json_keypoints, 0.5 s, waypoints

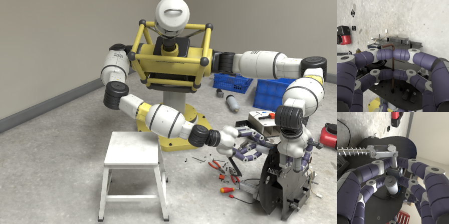R 600 532 347, -36 88 -29, -33 17 93, 12, tips 29 -15 234, 29 22 234, -29 28 234, -29 -32 234. L 737 708 384, -36 38 -85, 76 -41 -50, 0, tips 30 11 210, 29 -10 210, -29 -10 209, -29 12 209. Camera 1892 290 1221, -86 -15 -49, -18 98 2
{"right": {"points": [643.4, 426.2, 382.0, 605.1, 529.7, 332.2, 594.5, 535.1, 361.8], "thumb": [28.9, -15.1, 233.8], "index": [29.5, 22.4, 234.4], "middle": [-29.5, 27.8, 234.1], "ring": [-29.5, -31.5, 234.0]}, "left": {"points": [779.9, 662.9, 486.2, 744.1, 703.9, 378.8, 728.9, 712.1, 388.8], "thumb": [29.7, 11.4, 210.0], "index": [29.5, -10.5, 210.2], "middle": [-29.5, -10.3, 209.3], "ring": [-29.5, 12.1, 209.4]}}

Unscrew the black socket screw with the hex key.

{"right": {"points": [644.9, 426.5, 384.2, 604.1, 529.8, 337.7, 597.2, 533.5, 356.4], "thumb": [29.4, 5.2, 224.7], "index": [30.5, -22.6, 207.5], "middle": [-28.5, -4.3, 222.1], "ring": [-30.5, 6.7, 217.9]}, "left": {"points": [789.4, 651.5, 475.7, 740.8, 703.4, 378.5, 727.0, 710.3, 391.1], "thumb": [29.7, -2.6, 200.0], "index": [29.5, 11.5, 195.2], "middle": [-29.5, 11.6, 194.3], "ring": [-29.5, -11.0, 194.5]}}
